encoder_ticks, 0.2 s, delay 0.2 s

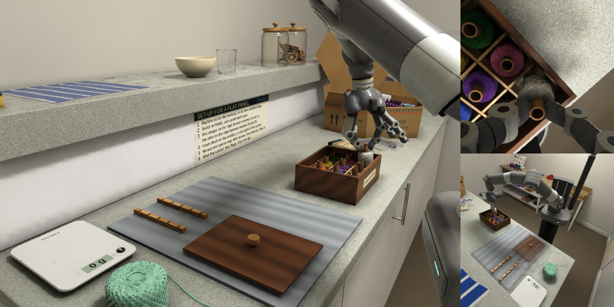R joints 24 53 -66 92 21 75 33, 262 -561 123, -15 -9 -99, -86 -48 17, 12, tips 0 -19 176, 30 108 169, 0 16 178, -30 108 169. Torso joints 803. Base. Camera 285 567 442, 33 -89 -31, -94 -35 -1
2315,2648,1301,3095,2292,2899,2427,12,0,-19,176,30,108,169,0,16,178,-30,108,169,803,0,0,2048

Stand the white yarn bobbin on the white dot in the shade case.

2324,2675,1326,3113,2337,2850,2432,0,0,-15,175,30,108,169,0,11,176,-30,108,169,803,0,0,2048
